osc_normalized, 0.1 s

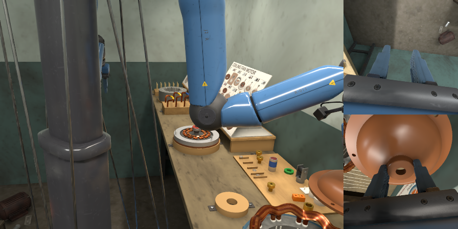R 209 -576 218, -6 -25 -97, 97 -22 -1, 48. L 347 459 216, 19 18 -97, -67 74 1, 40. Base. Camera -447 -541 515, 76 56 -32, 60 -80 2

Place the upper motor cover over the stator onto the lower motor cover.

[0.101, 0.095, 0.003, -0.014, -0.005, 0.089, 0.19, 0.000, 0.000, 0.000, 0.000, 0.000, 0.000, 0.15, 0.000, 0.000, 0.000]
